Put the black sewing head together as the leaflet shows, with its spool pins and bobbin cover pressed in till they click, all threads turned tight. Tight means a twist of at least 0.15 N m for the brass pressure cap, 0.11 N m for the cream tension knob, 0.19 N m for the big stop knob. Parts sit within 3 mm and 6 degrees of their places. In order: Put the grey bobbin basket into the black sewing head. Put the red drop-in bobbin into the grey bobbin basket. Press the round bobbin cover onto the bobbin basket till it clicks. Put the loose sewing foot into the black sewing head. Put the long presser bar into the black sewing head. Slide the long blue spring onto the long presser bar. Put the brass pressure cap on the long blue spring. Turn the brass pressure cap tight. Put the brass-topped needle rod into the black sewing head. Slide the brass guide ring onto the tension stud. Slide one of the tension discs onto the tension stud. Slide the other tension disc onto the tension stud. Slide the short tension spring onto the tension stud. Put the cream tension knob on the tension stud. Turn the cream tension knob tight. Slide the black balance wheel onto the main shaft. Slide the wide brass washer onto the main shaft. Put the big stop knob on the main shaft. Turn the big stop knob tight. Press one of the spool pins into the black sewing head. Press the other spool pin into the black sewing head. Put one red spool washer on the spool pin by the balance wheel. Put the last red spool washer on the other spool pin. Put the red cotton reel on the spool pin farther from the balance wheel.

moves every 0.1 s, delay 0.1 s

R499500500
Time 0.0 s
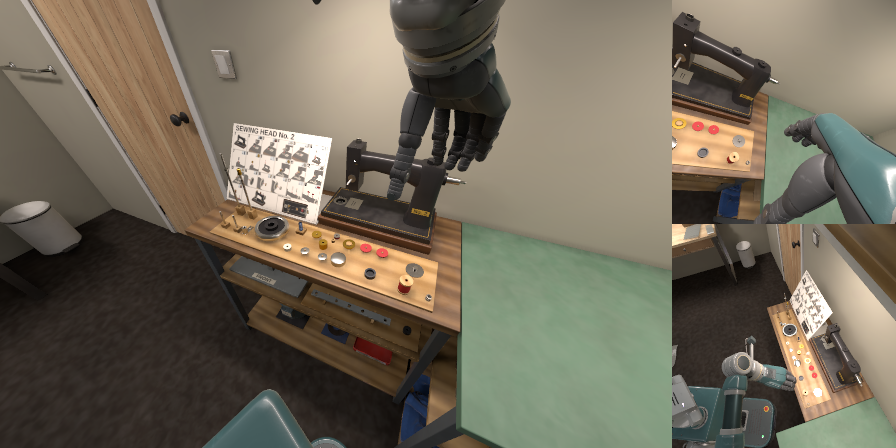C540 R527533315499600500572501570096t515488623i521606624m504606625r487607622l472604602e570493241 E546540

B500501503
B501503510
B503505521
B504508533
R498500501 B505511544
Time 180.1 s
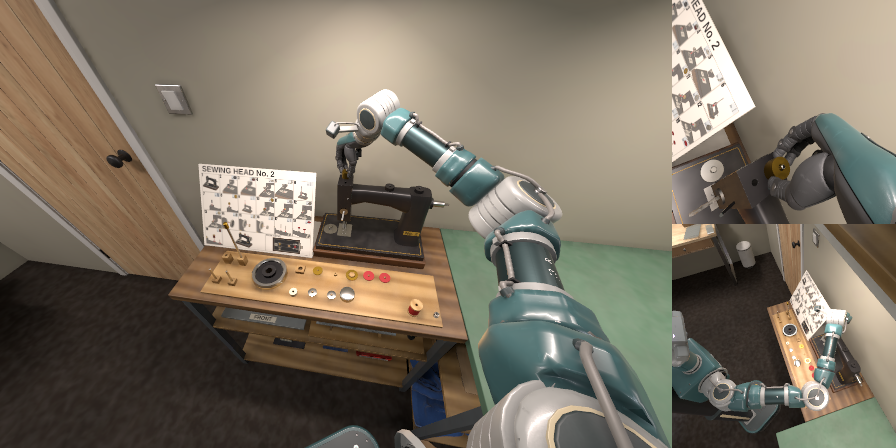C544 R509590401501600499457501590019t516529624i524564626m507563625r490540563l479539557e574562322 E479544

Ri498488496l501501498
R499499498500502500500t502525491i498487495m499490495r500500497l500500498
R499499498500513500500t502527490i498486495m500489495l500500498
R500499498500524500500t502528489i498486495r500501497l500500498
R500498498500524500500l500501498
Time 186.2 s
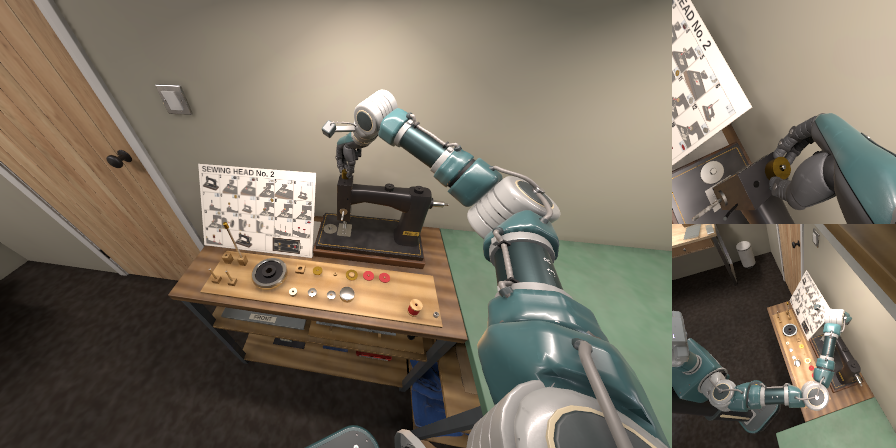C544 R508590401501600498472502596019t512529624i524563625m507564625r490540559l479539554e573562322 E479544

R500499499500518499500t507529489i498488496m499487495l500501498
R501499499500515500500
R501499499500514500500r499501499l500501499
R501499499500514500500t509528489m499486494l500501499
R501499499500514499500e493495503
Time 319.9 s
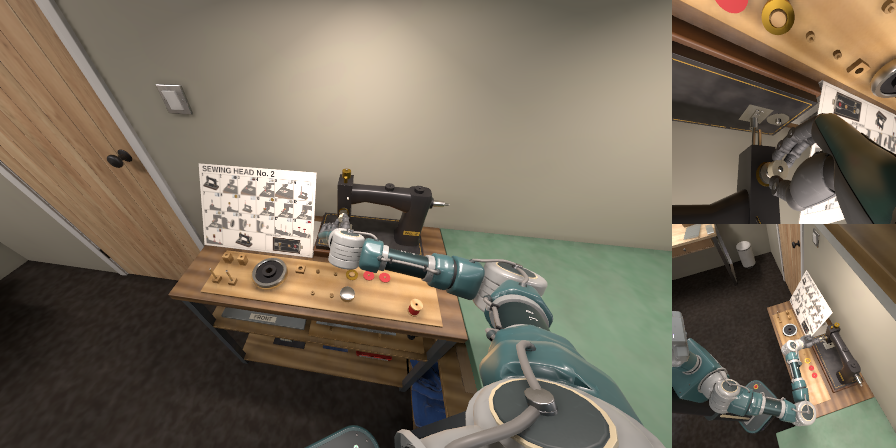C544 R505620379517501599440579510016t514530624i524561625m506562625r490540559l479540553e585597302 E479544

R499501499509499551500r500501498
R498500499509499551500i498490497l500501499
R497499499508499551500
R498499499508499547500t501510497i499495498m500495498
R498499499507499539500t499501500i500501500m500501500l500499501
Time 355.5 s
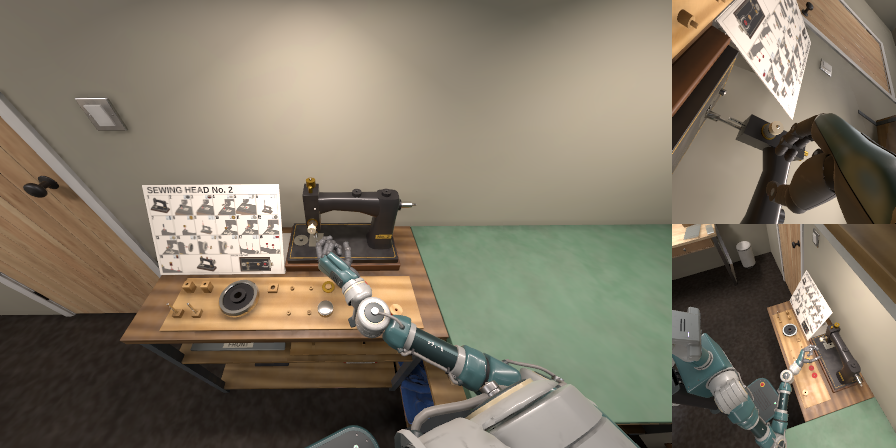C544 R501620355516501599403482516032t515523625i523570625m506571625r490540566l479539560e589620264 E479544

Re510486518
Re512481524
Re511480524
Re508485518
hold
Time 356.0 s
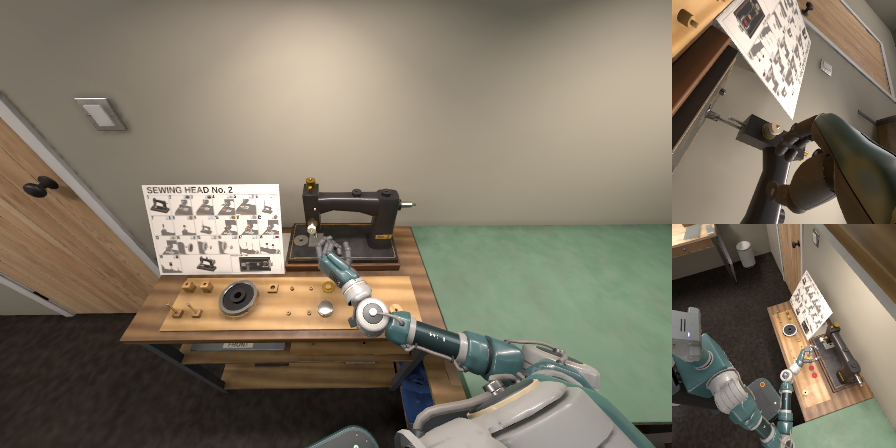C544 R501620355516500599403482516032t515523625i523570625m506571625r490540566l479539560e593613274 E479544

hold
hold
R496500498496499499500t500495500i500506500m500505500
R493501497491499499500t500490500i500511500m500510500
R489501496487498498500
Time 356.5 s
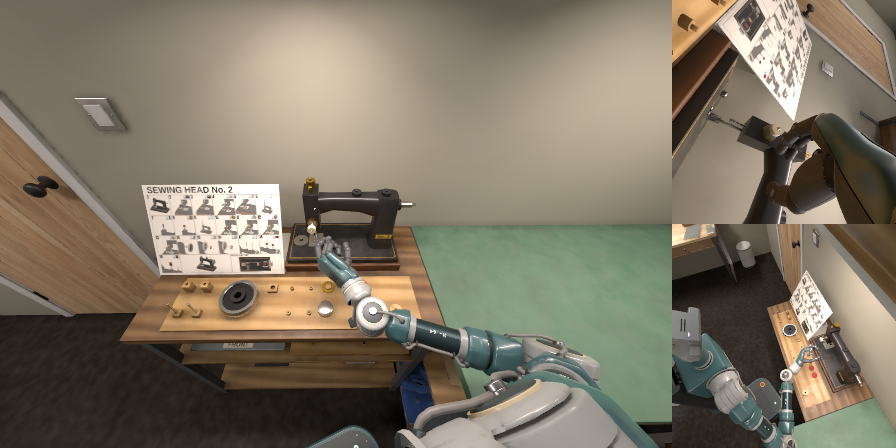C544 R500620355515506599403484516042t515519625i523576625m506576625r490540566l479539560e593612275 E479544

R486502494483497498500
R483502494481496498500m500502500
R482503493481496498500
R481504493481496497500t500499500
R480504493480497497500
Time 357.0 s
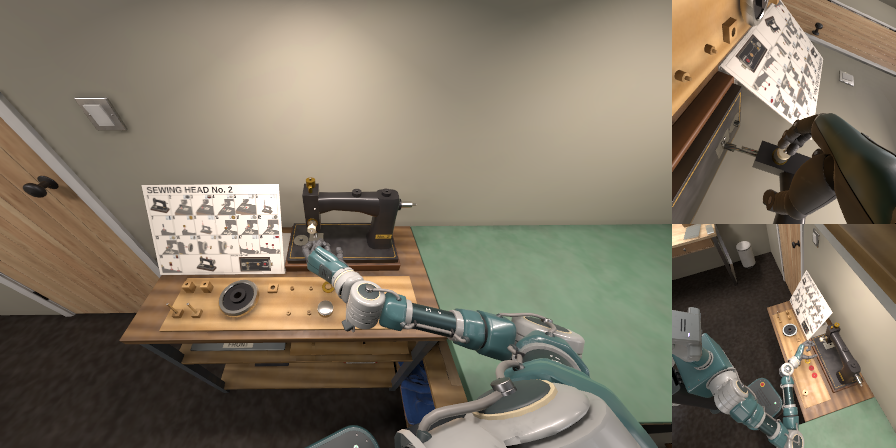C544 R492623352510536593401492514053t515513625i523581625m506581625r490540566l479539560e590608286 E479544

R478503493480496498500
R476504493480496498500
R475505493480496498500
R474505493481496498500
R472505492481496498500
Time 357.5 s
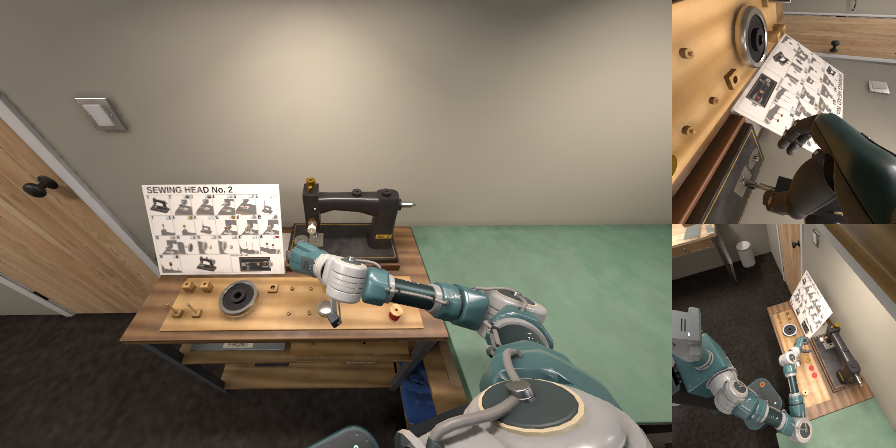C544 R480627348507565576400500509053t515513625i523581625m506581625r490540566l479539560e580607298 E479544

R471505491480495499500
R468505491480495499500
R467506491481495499500
R464507491481495499500
R462507490481495499500
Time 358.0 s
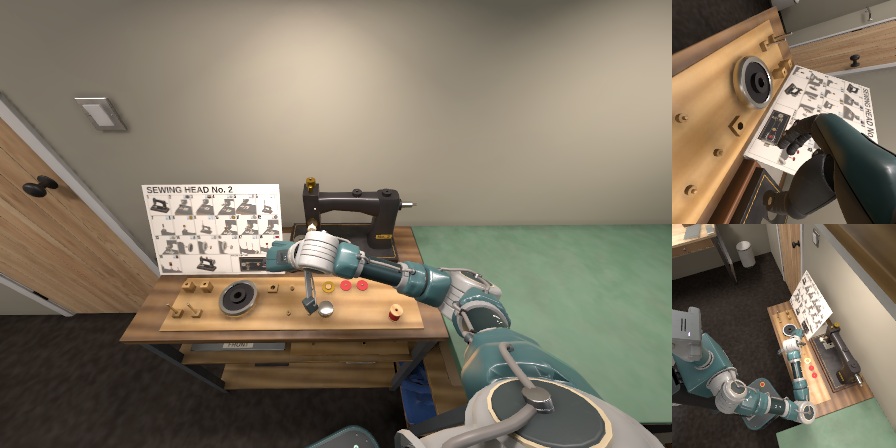C544 R464631343503587550400504500053t515513625i523581625m506581625r490540566l479539560e564607308 E479544

R460507490481495499500
R457507489481495499500
R455509489481494499500
R453511488482494500500
R454515488482495500500
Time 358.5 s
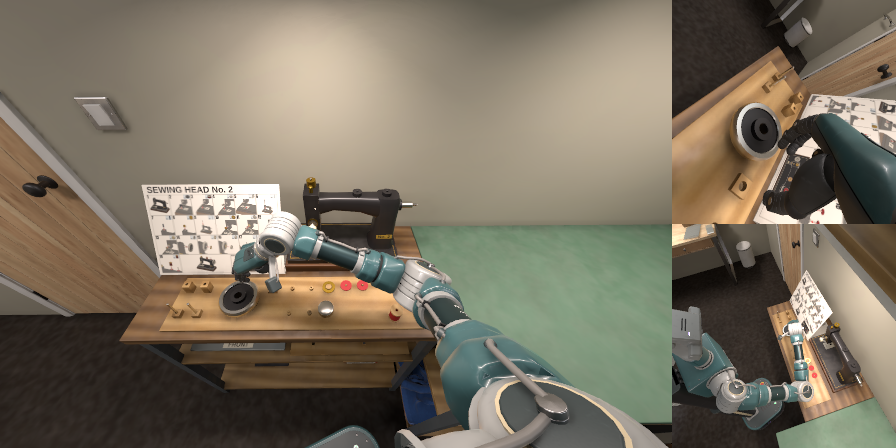C544 R442636337502598518401504488053t515513625i523581625m506581625r490540566l479539560e541607314 E479544

R457519489484495500500
R469522492488496500500
R481522495493498501500
R492515497
hold
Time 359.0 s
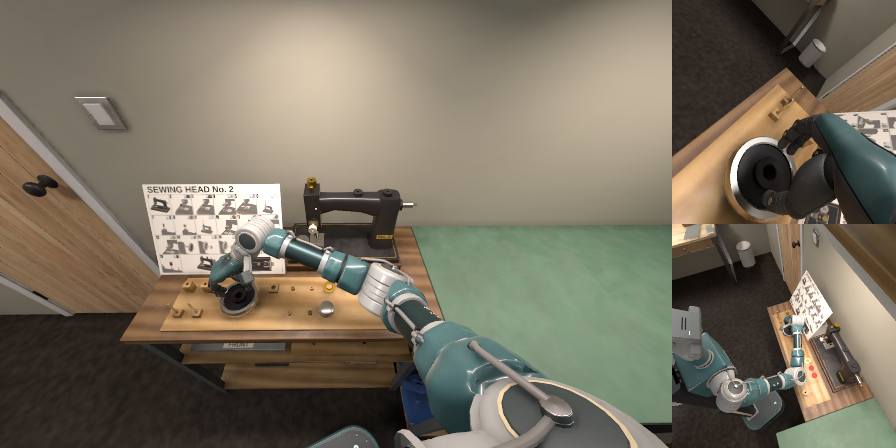C544 R428646333501600499402501482053t515513625i523581625m506581625r490540566l479539560e526608311 E479544

hold
R500500499500500500500
hold
hold
R499505499t500505499i500498500m500497499
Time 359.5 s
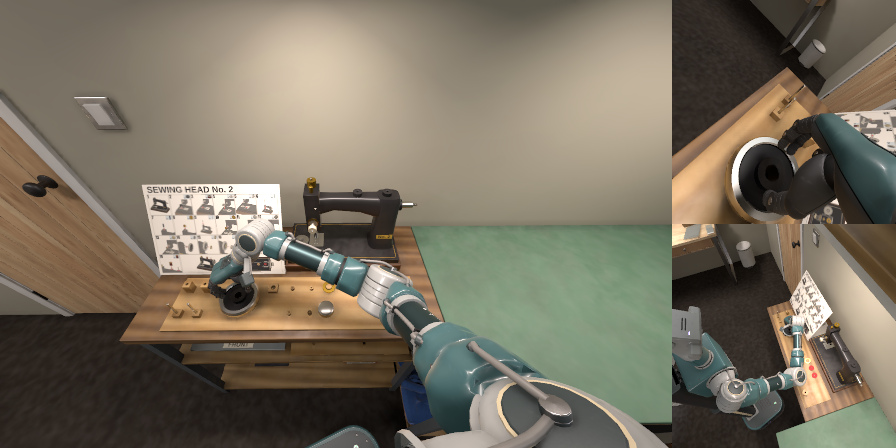C544 R428647333501600499402501482053t515513625i523581625m506581625r490540566l479539560e526608311 E479544

R499511499t500501500m500499500
R500514499t500506499i500497500m500497499r500500499
R500511499t500502500m500498500r499500500
R500507499t500504500i500495500m500496500
R499504499t500503500m500496500r500500501
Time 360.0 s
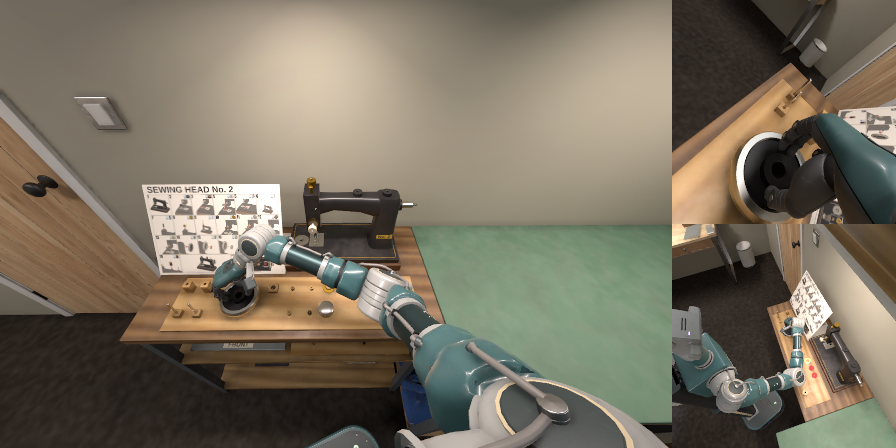C544 R428652333501600499402501482044t515518624i523577625m506577625r490540566l479539560e526610310 E479544

Rt500504500i500496500m500496500
Rt500499500i500496500m500496500
Ri500496500m500496500
Rt500506499i500499500m500499500r500500499
Rt502519496i500494499m500495498r500500497l500500498
Rt503530492i499489497m500490496
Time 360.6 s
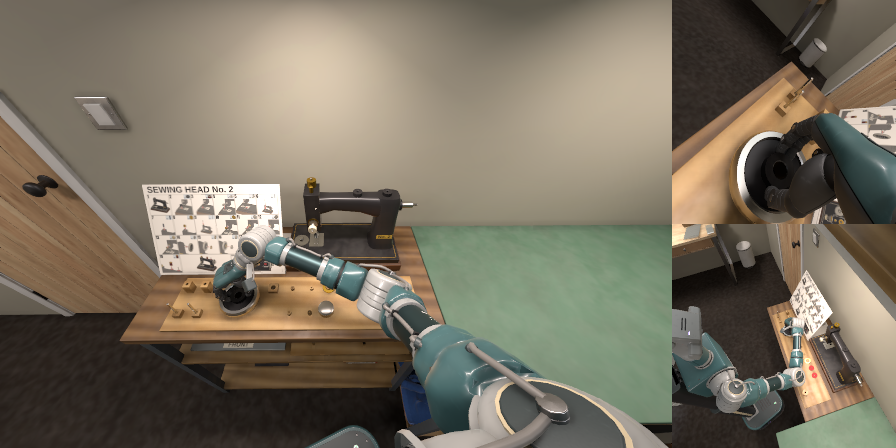C544 R428652333501600499402501482039t515519624i523573625m506573625r490540566l479539559e526610310 E479544

Rt503531491i499486497m499487496r500500497l501500497
Rt503531491i498484497m499486496r500500497
Rr500500497l501500498
Ri498484496r500500497l500500498
Rr500500497l500500498
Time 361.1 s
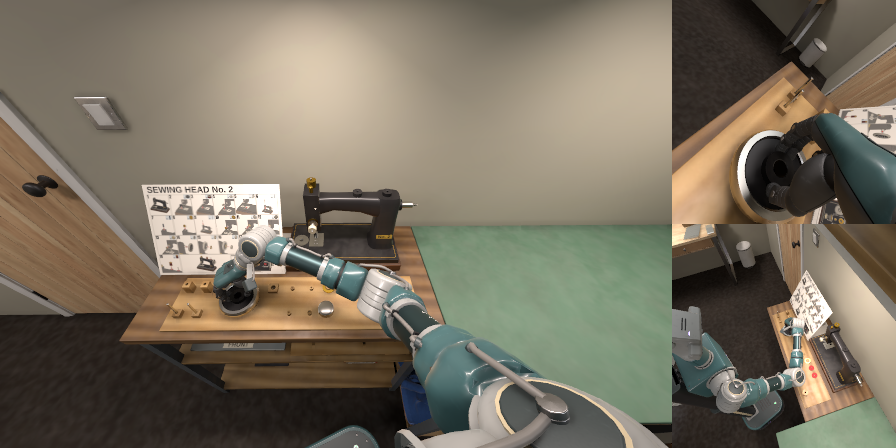C544 R428652333501600499402501482036t515521624i523572626m506572625r490540561l479539556e526610310 E479544

R499500499500500499500
R500498499r500501497l500501498
R500496499
R500492499
R500487499m500486495r499501499l500501499
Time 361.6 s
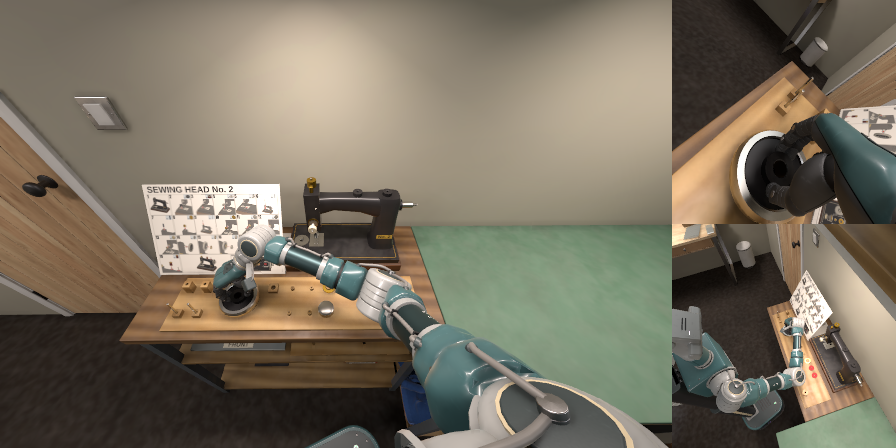C544 R428652333502600499402502482036t515521624i523572625m506572625r490541557l479540553e526609310 E479544

R499481498
R499478498
R499478498r500502499l500501499
R499485499
hold
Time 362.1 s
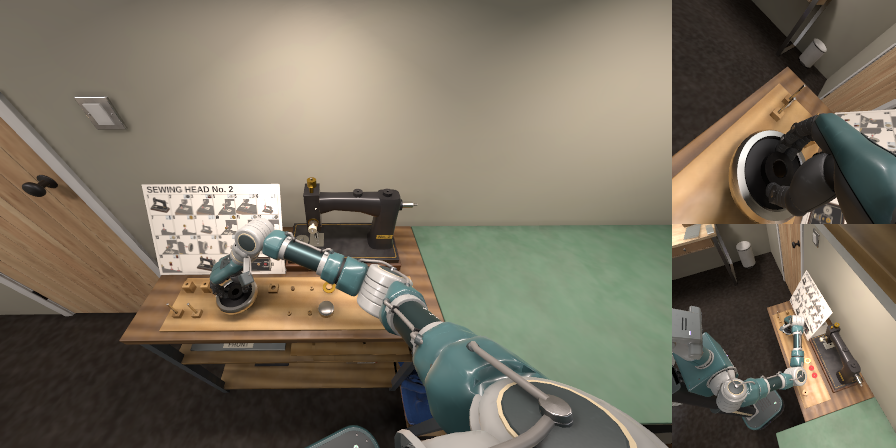C544 R428645333502600499402502482036t515521624i524572626m506572625r490543556l478542551e526607312 E479544

hold
hold
hold
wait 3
R507495498498503500500
R516493499496507500500
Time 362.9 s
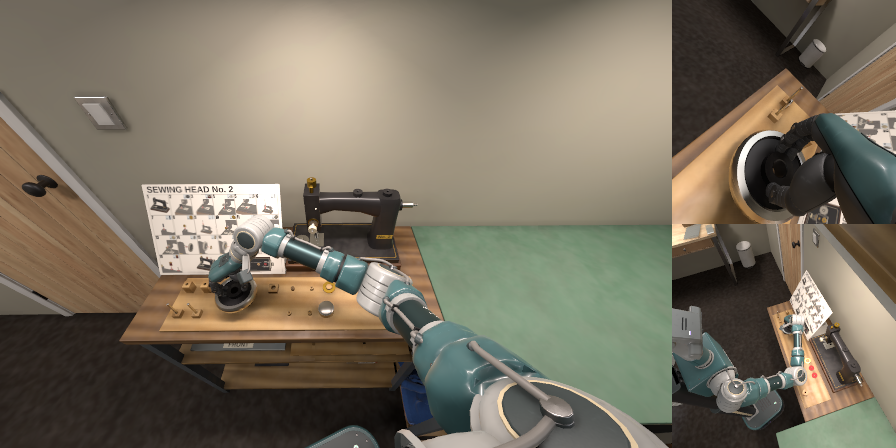C544 R428644333502600499402502483036t515521624i524572626m506572625r490543556l478542551e527607312 E479544

R527490500494513500500
R533489501493516499500
R537488501492517499500
R537488500492518498500
R536488501492518498500
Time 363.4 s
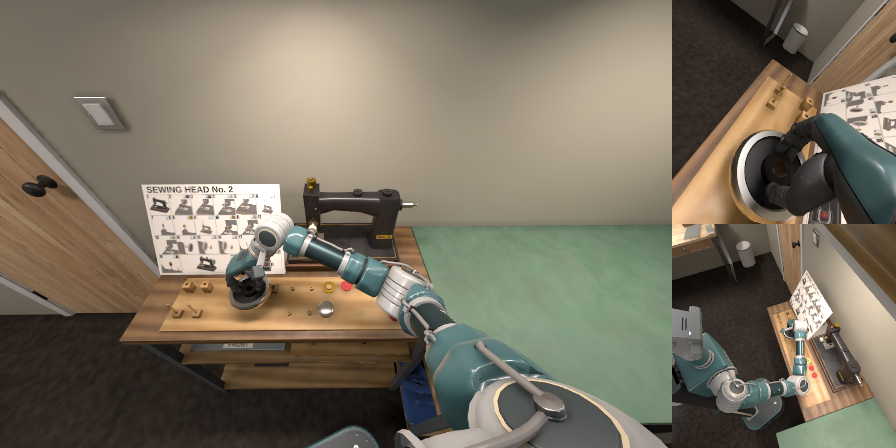C544 R443641333501599487400502507036t515521624i524572626m506572625r490543556l478542551e543610310 E479544

R536488501493518498500e534499495
R536489501493518499500e535498494
R536489500493518499500e534498493
R536489500492518498500e532498492
R537488501492518498500e531496492
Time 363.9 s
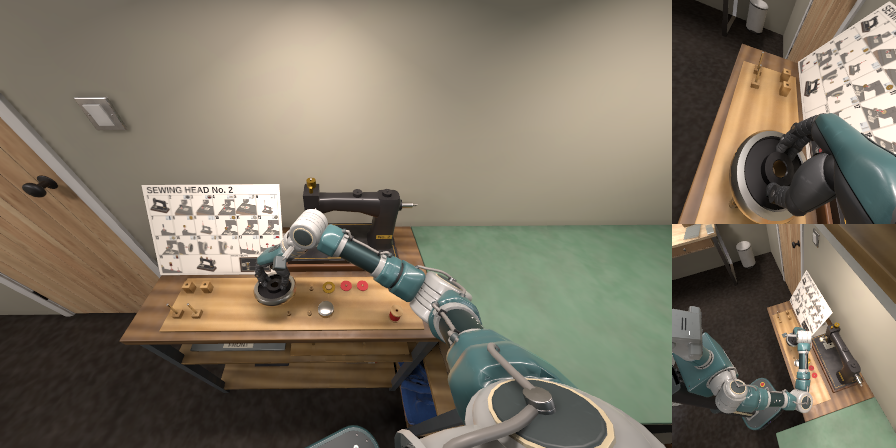C544 R462636333497597475408507538036t515521624i524572626m506572625r490543556l478542551e560611306 E479544

R537488501493517498500e532494491
R537489500493517498500e532493490
R536488500493518498500e531492490
R536488500493518498500e530491490
R536488501493518498500e530489489
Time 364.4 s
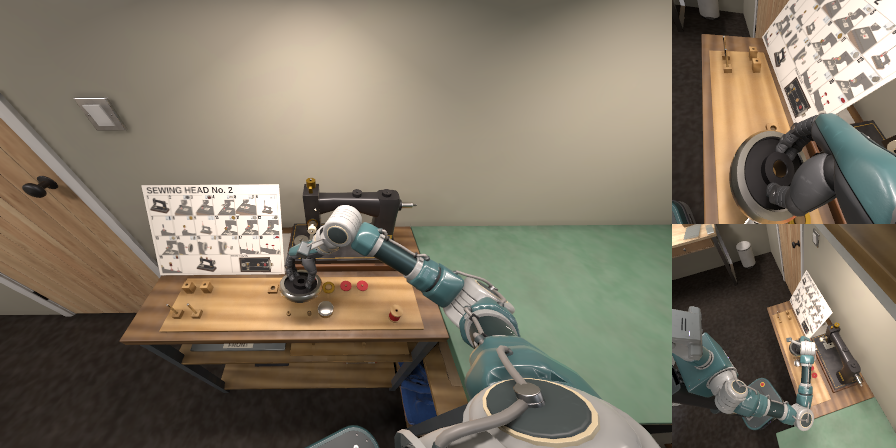C544 R480632334490593465425516564036t514522624i524572626m506572625r490543556l478542551e576607300 E479544

R537489501493518497500
R537489500494518497500
R537489500494518497500
R537489500494518497500
R537488500493518497500
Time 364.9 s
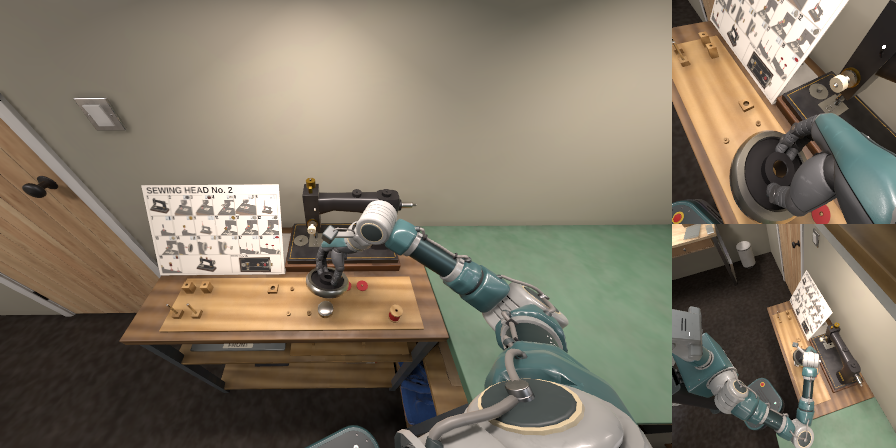C544 R499627334481590460450527582036t514522624i524572626m506572625r490543556l478542551e591600293 E479544

R537488500494518497500
R537488500494518497500
R537489500494518497500
R537489500494518497500
R537489501494518497500
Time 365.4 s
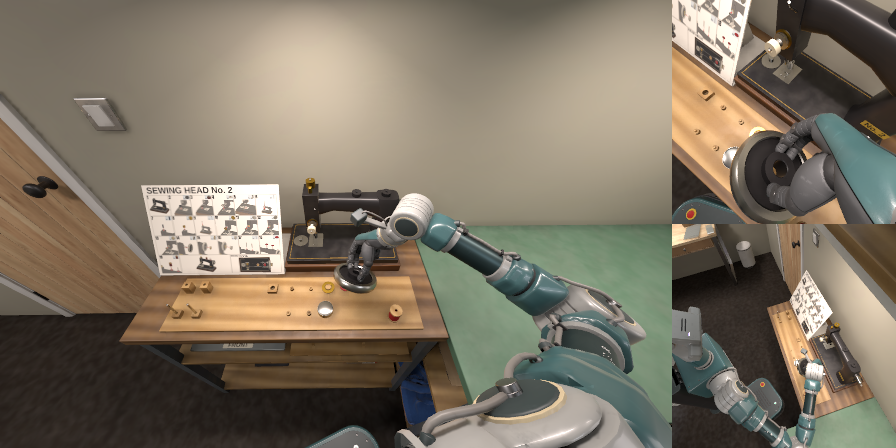C544 R518623334472586458480538590036t514522624i524572626m506572625r490543556l478542551e605587285 E479544

R537489502494519497500
R537489503493519498500
R537488505493518499500t505530490i498483495e516472483
R537488507493517500500e509496482
R537489509493518501500e504512483
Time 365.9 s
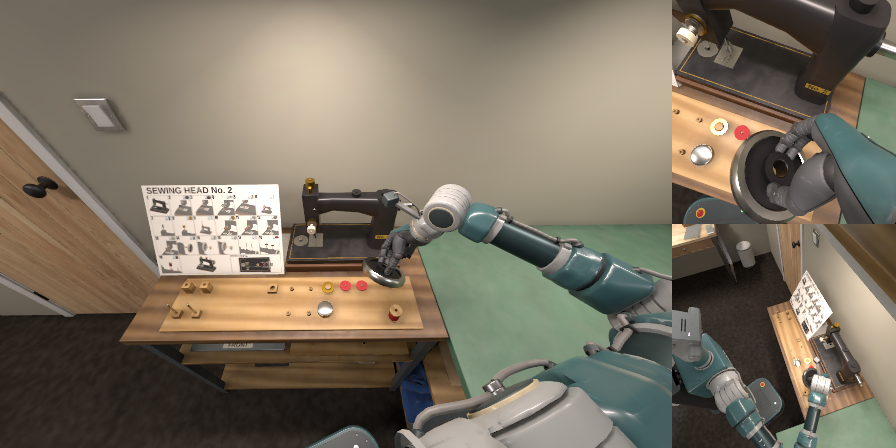C544 R536618337461583459511548587036t514522624i524573625m506572625r490543556l478542551e613574277 E479544

R538489511492518503500e501517485
R537489513492518504500e500516488
R536490515492517505500e499512493
R534491516492516506500e500506496
R533492518492516508500e499504499
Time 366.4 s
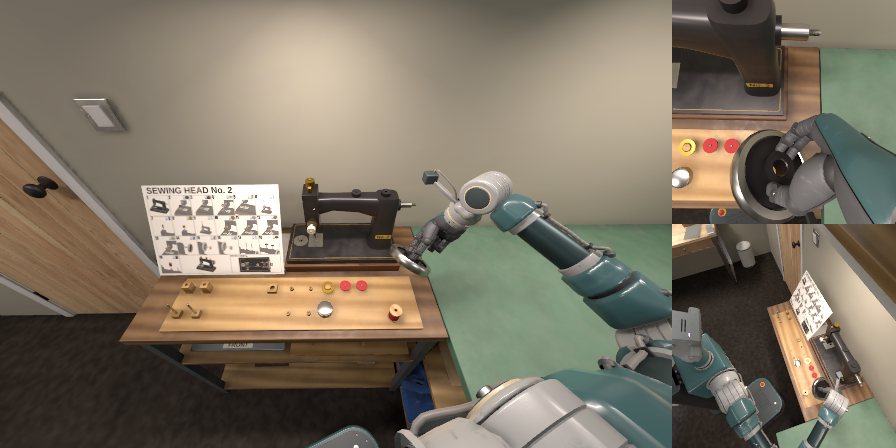C544 R555614343444574463533561572036t515523624i524573625m506573625r490543556l478542551e613580272 E479544

R531493520493516510500e499501502
R529493522493515511500
R528494522493514512500
R526494523494513513500
R523496524495512514500
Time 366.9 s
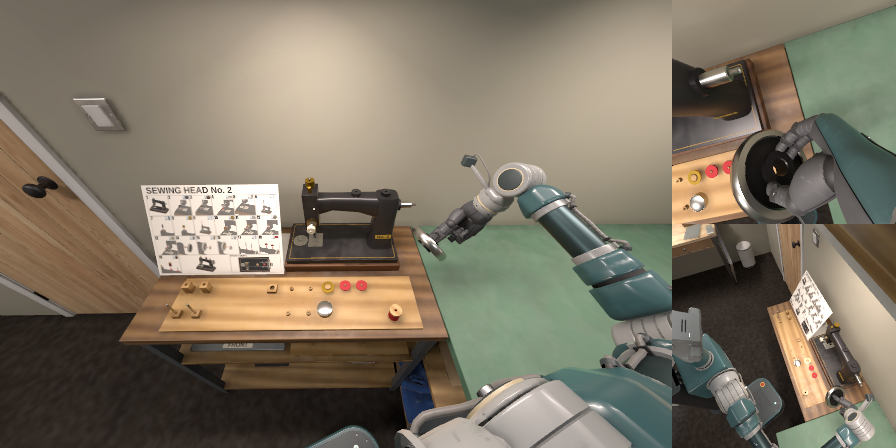C544 R569612355423557472537576553036t515523624i524574625m506573625r490543556l478542551e613580274 E479544

R521496525495512515500t504528491i498481495m500484495
R520496525495511516500
R519497525495511516500
R517497525496510516500
R514498524496510516500
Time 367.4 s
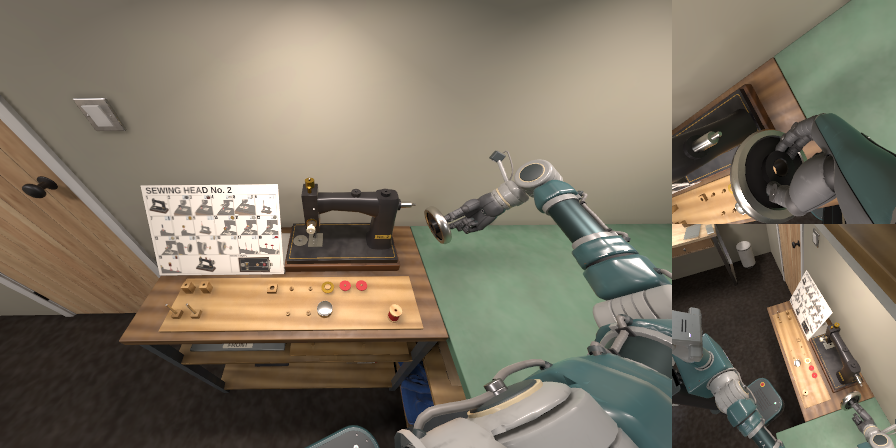C544 R579610369406531485524589539036t515523624i524574625m506573625r490543556l478542551e608580284 E479544

R511497524497510516500
R507497522497510515500
R502497520497509514500
R490497515497507512500
R478497511498505509500
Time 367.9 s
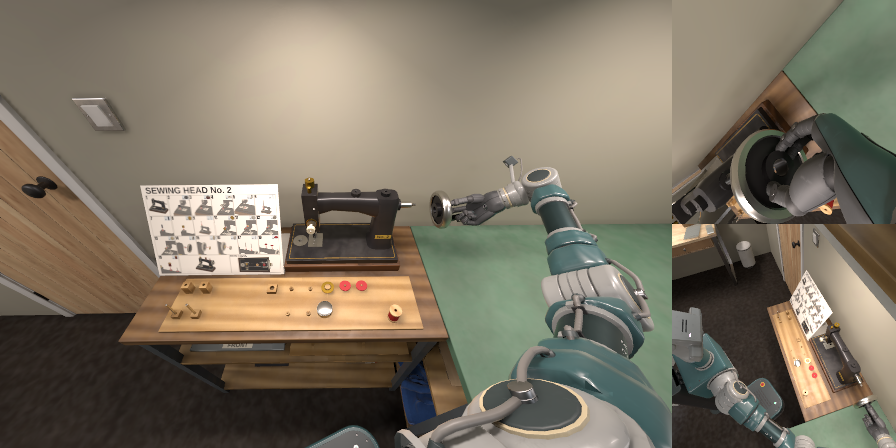C544 R583610382400506501505595531036t515523624i524574625m506573625r490543556l478542551e598584295 E479544

R471497504
R472497499500501502500
R482496497
R492496497
hold
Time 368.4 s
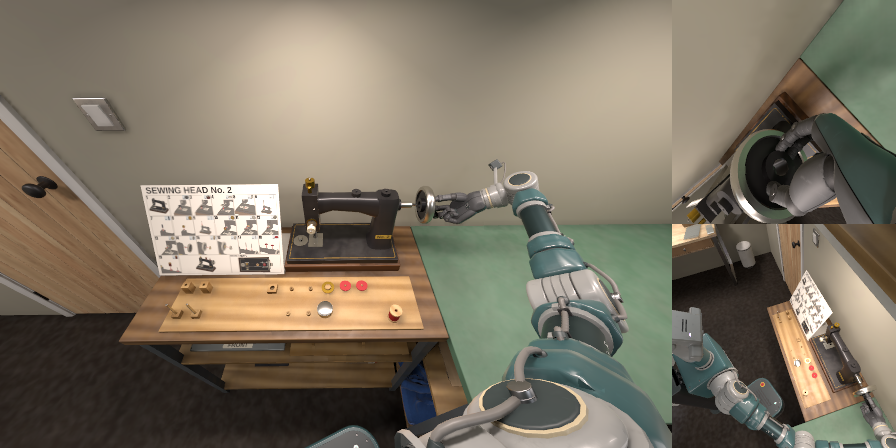C544 R573609385400500504501596529036t515523624i524574625m506573625r490543556l478542551e598588294 E479544

hold
hold
hold
hold
R499496496
hold
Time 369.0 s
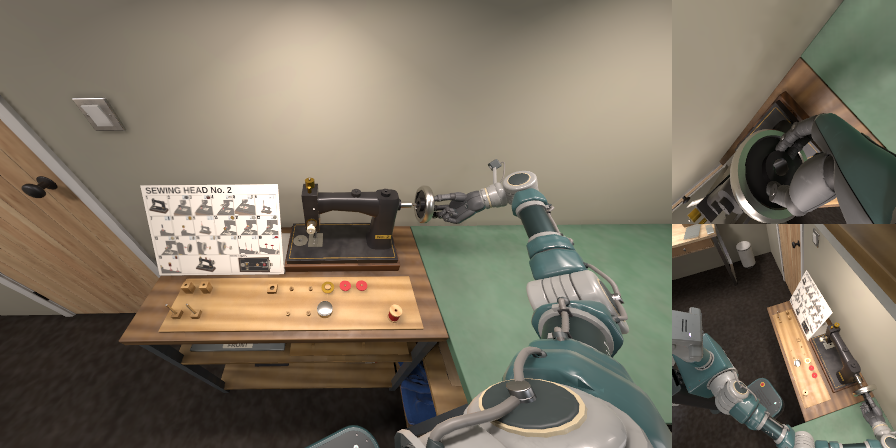C544 R572609385400500504501596529036t515523624i524574625m506573625r490543556l478542551e598588293 E479544

hold
hold
R490498498500499501500
R483498499
R480498499
R483497498501500501500
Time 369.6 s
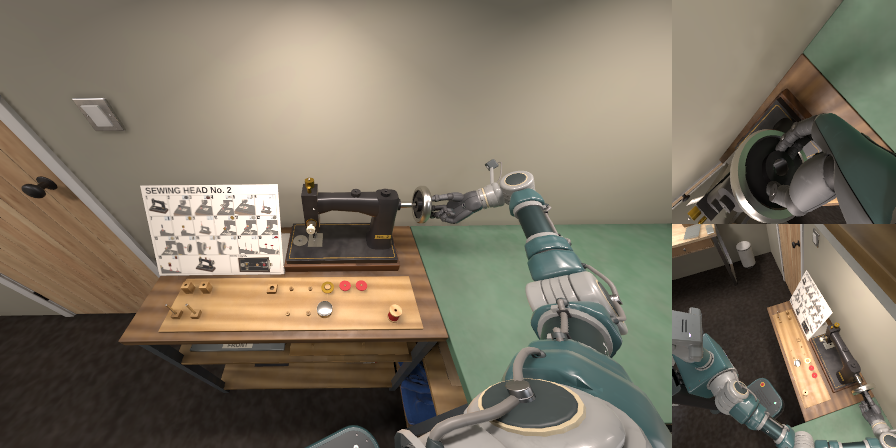C544 R568609385400499503500596529036t515523624i524574625m506573625r490543556l478542551e597590293 E479544

R482497497
R478497497
R480497497
R485499497t503521494i498485496m501487496
R492498498500500500500t501507499i499495499m500496499
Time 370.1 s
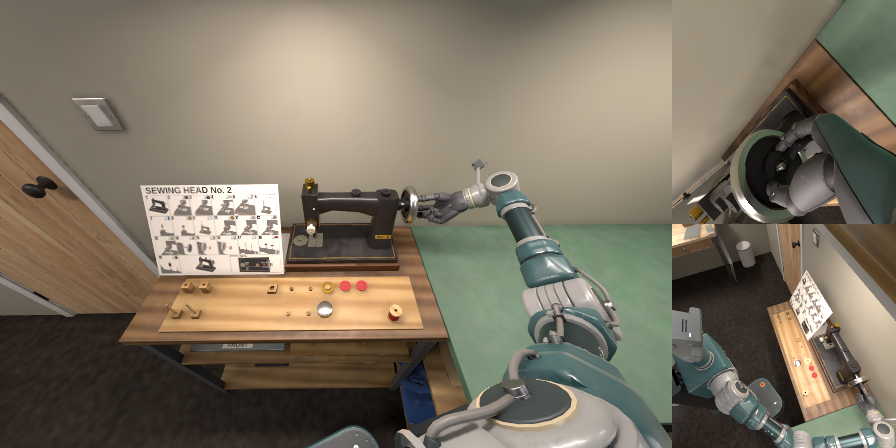C544 R560609385400499503500595530036t515523624i524574625m506573625r490543556l478542551e597592292 E479544

R495498498t500499500i500501500m499500500
R497498498t500499500i500501500m499501500
Rt500498500i500501500m500501500
Rt500497500i500501500m501501500
Rt500493500i500504500m501504500r500499501l500499501
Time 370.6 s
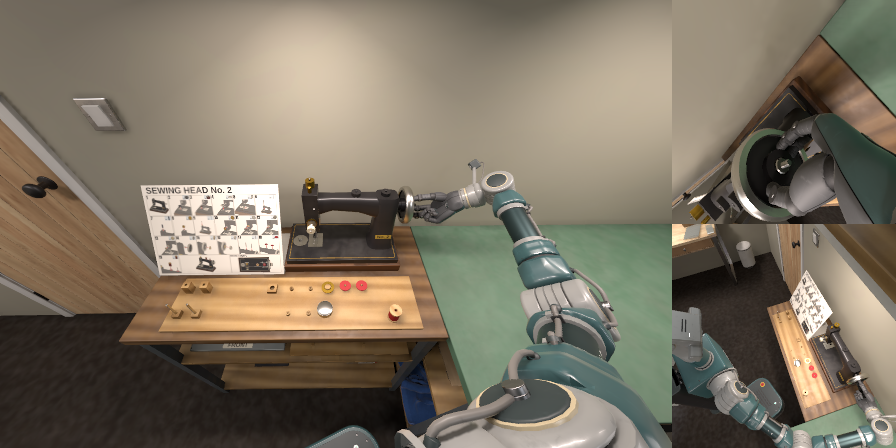C544 R558609385400499503500595530041t515521624i524578626m505577625r490543556l478542551e597593292 E479544

Rt500493500i500505500m501505500r500500503l500500503
Ri500503500m501505500r500499505l500499504
Ri500499500m501504500r500497505l501498506
Ri500497500m500504500r500498505l501497504
R500500498r500499505l500500502
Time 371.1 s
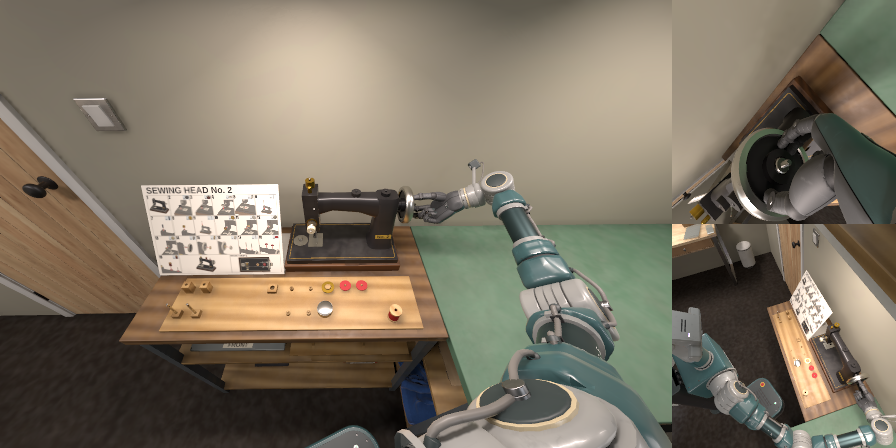C544 R558609385400499503500596530052t514514624i524581626m507582625r490541562l478540557e597593293 E479544

R508500498r500500502l500500502
R518500498m500500501r500500502
R524499499m500496501
R524500499m500495500
R515499498
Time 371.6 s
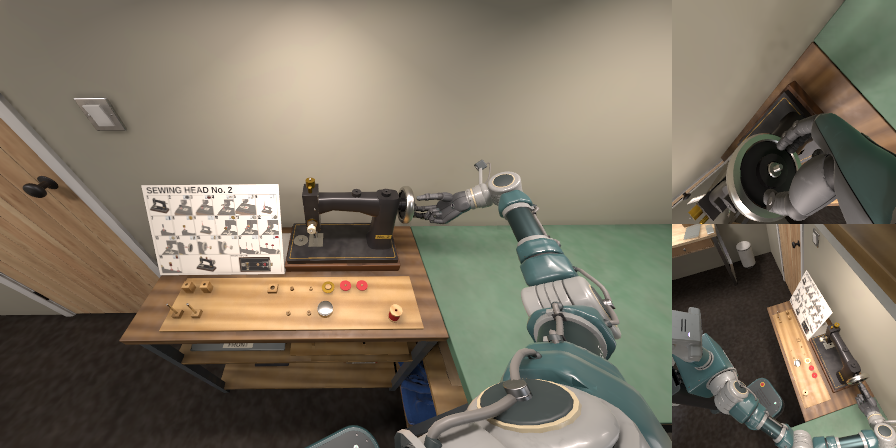C544 R565610385400499503500596530052t515514624i524579626m506582626r490540566l478540559e597591294 E479544

R506499498
hold
hold
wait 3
R499500499
hold
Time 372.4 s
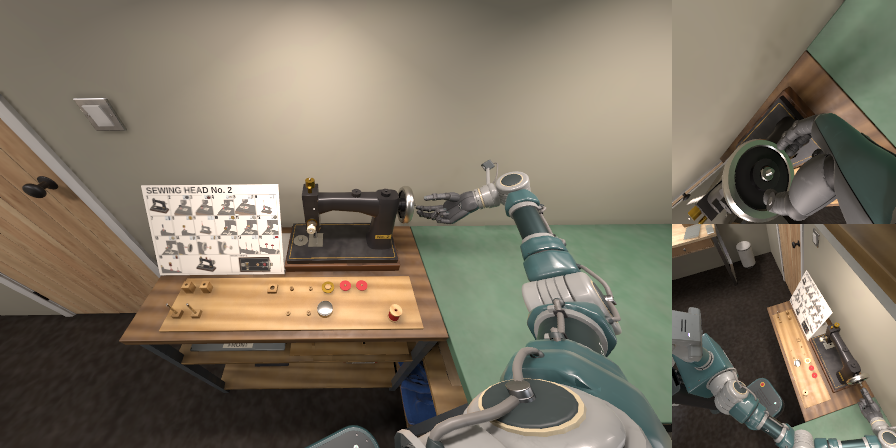C544 R568610385400499503500596530050t515514624i524579626m506580625r490540566l478540559e597590294 E479544

hold
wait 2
Rt500498501i499503501m500496499
Rt500490501i497512501m499481489
Rt501482501i495520500m499467470
Rt501478498i494521497m500471461
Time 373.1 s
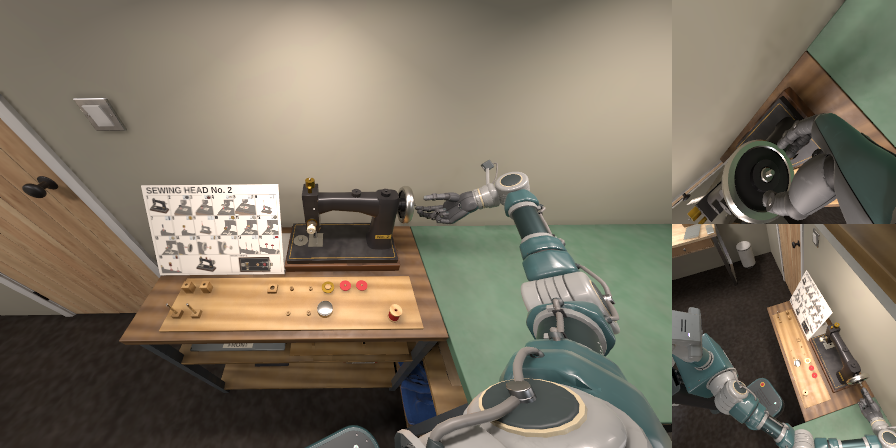C544 R568610385400499503500596530054t514507625i522588627m506565618r490540566l478540559e597590294 E479544

Ri494513497m501486464
Rt500492498
hold
Rm500500497
hold
